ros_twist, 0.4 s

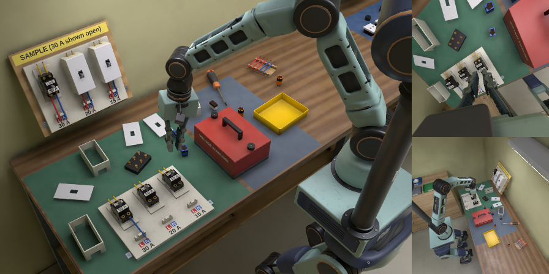R 432 326 978, 3 11 -99, -30 -95 -11, 13. Base. Camera -326 814 1920, 55 -44 -71, -62 -79 1

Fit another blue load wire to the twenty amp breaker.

twist: {linear: {x: 0.109, y: -0.287, z: 0.000}, angular: {x: 0.13, y: -0.06, z: -0.44}}
gripper: {position: 0.013}
cmd_vel: {linear: {x: 0.000, y: 0.000}, angular: {z: 0.000}}
